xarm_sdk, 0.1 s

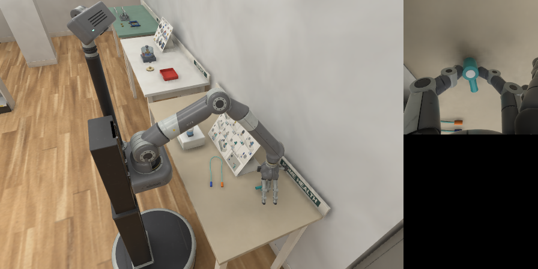R 661 -185 44, -2 -4 -100, -35 -94 5, 24, tips 0 -26 175, 30 116 164, 0 22 178, -30 116 164. Base. Camera 0 -812 1169, 29 69 -67, 93 -36 3
arm.set_servo_cartesian([660.9, -184.7, 43.9, 177.3, 0.0, -20.4])
arm.set_gripper_position(134)
arm.move_thumb(0.0, -25.7, 175.1)
arm.move_index(30.3, 116.0, 164.0)
arm.move_middle(0.0, 21.6, 177.6)
arm.move_ring(-30.3, 116.4, 163.7)
base.move(0.0, 0.0, 0.0)

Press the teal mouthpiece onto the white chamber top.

arm.set_servo_cartesian([661.0, -184.7, 57.6, 177.3, 0.0, -20.4])
arm.set_gripper_position(51)
arm.move_thumb(0.0, -0.6, 164.5)
arm.move_index(30.3, 108.2, 169.4)
arm.move_middle(0.0, -17.4, 157.6)
arm.move_ring(-30.3, 108.5, 169.1)
